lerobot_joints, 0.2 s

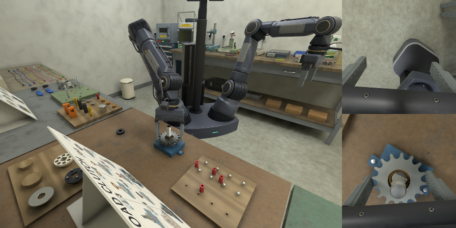R joints -4 -1 5 128 -39 46 49, 363 -235 52, 28 -9 -95, -28 -96 0, 89. L joints 2 -14 -15 92 -23 94 8, 272 420 221, 0 0 -100, 48 -88 0, 110. Torso joints 421. Base. Camera 893 -303 464, -86 13 -49, 15 99 -1
{"right_j1.pos": -4.1, "right_j2.pos": -1.2, "right_j3.pos": 5.3, "right_j4.pos": 128.3, "right_j5.pos": -38.5, "right_j6.pos": 46.0, "right_j7.pos": 48.5, "right_grip.pos": 81, "left_j1.pos": 2.1, "left_j2.pos": -14.0, "left_j3.pos": -15.2, "left_j4.pos": 92.5, "left_j5.pos": -23.0, "left_j6.pos": 94.2, "left_j7.pos": 8.5, "left_grip.pos": 100, "t1.pos": 420.6, "forward.pos": 0.0, "left.pos": 0.0, "turn_left.pos": 0.0}

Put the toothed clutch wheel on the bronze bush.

{"right_j1.pos": -3.8, "right_j2.pos": -0.9, "right_j3.pos": 5.1, "right_j4.pos": 128.7, "right_j5.pos": -39.1, "right_j6.pos": 45.3, "right_j7.pos": 48.9, "right_grip.pos": 75, "left_j1.pos": 2.1, "left_j2.pos": -14.0, "left_j3.pos": -15.2, "left_j4.pos": 92.5, "left_j5.pos": -23.0, "left_j6.pos": 94.2, "left_j7.pos": 8.5, "left_grip.pos": 100, "t1.pos": 420.7, "forward.pos": 0.0, "left.pos": 0.0, "turn_left.pos": 0.0}
